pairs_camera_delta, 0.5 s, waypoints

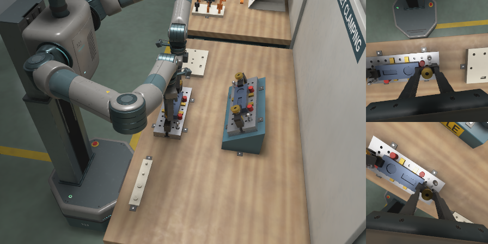R -61 -38 1397, -1 69 72, 25 70 -67, 47. L -23 -190 1546, -1 69 72, 11 -72 69, 47. Base. Camera 1936, 1 -69 -72

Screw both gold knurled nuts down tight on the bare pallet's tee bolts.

R: position x=+0 y=+0 z=+0 rotation rx=+0.6 ry=-34.1 rz=-35.3 | L: position x=+0 y=+0 z=+0 rotation rx=+0.5 ry=-33.8 rz=-35.0 | base forward=+1 left=+0 turn_left=+0.0
